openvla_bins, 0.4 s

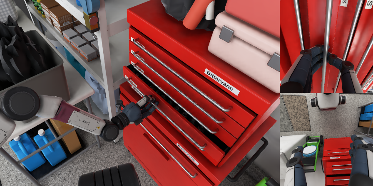R -42 282 444, -3 65 76, -64 -60 48, 126, tips 0 -75 145, 23 74 147, 0 74 147, -23 74 147. L 54 31 907, 77 -48 43, 2 -64 -77, 0, tips 0 3 141, 23 -2 144, 0 -7 146, -23 -2 144. Camera 1690, 3 -65 -76

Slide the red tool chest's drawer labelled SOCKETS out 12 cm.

128 128 128 128 128 128 255 128 128 128 128 128 128 128 128 128 128 128 128 106 141 115 128 128 128 0 128 128 128 128 128 128 128 128 128 128 129 128
